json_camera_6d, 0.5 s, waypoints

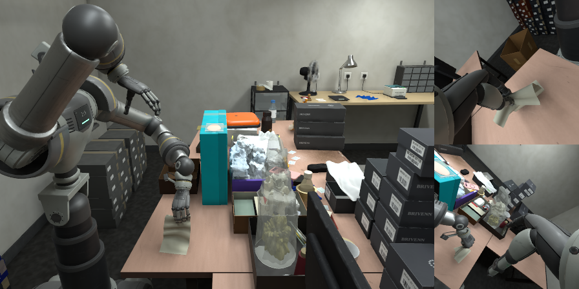R -233 -103 909, 2 93 36, 100 -1 -2, 81, tips 13 -10 103, 18 89 104, 3 90 105, -11 90 102, -24 88 86. L -146 285 1106, 2 93 36, 12 -36 93, 0, tips 12 -34 105, 18 -43 106, 4 -41 105, -11 -38 102, -23 -40 92. Camera 773, -2 -93 -36
{"right": {"position": [-0.233, -0.103, 0.909], "rotation": [0.017, -0.364, 0.931, 1.000, -0.009, -0.022], "gripper": 0.081, "thumb": [0.013, -0.010, 0.103], "index": [0.018, 0.089, 0.104], "middle": [0.003, 0.090, 0.105], "ring": [-0.011, 0.090, 0.102], "little": [-0.024, 0.088, 0.086]}, "left": {"position": [-0.146, 0.285, 1.106], "rotation": [-0.993, -0.027, 0.117, 0.119, -0.360, 0.925], "gripper": 0.000, "thumb": [0.012, -0.034, 0.105], "index": [0.018, -0.043, 0.106], "middle": [0.004, -0.041, 0.105], "ring": [-0.011, -0.038, 0.102], "little": [-0.023, -0.040, 0.092]}}

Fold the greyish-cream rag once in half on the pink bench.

{"right": {"position": [-0.233, -0.103, 0.909], "rotation": [0.018, -0.363, 0.932, 1.000, -0.009, -0.022], "gripper": 0.081, "thumb": [0.013, -0.010, 0.103], "index": [0.018, 0.089, 0.104], "middle": [0.003, 0.090, 0.105], "ring": [-0.011, 0.090, 0.102], "little": [-0.024, 0.088, 0.086]}, "left": {"position": [-0.136, 0.323, 1.192], "rotation": [-0.993, -0.028, 0.117, 0.120, -0.360, 0.925], "gripper": 0.000, "thumb": [0.017, -0.065, 0.088], "index": [0.016, -0.024, 0.097], "middle": [0.004, -0.033, 0.100], "ring": [-0.011, -0.038, 0.102], "little": [-0.023, -0.040, 0.092]}}
